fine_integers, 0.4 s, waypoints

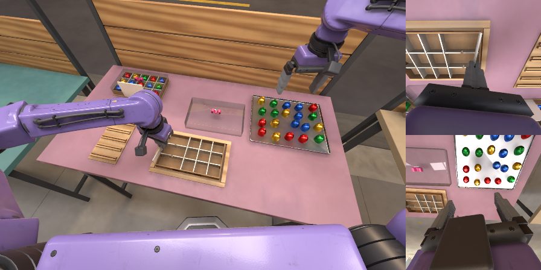R 502 -304 1104, 0 0 -100, 0 -100 0, 94. L 418 133 933, 6 -1 -100, 43 90 1, 2. Base. Head -2 58. Camera 119 -2 1461, 53 -2 -85, -3 -100 0
50229,-30371,110396,31409,0,17,9400,41778,13308,93336,6750,30049,-2,202,0,0,0,-346,10109

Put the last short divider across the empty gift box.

50246,-30377,110405,31417,0,16,9400,41844,10149,91204,3931,30494,-79,2,1,0,3,-345,10102
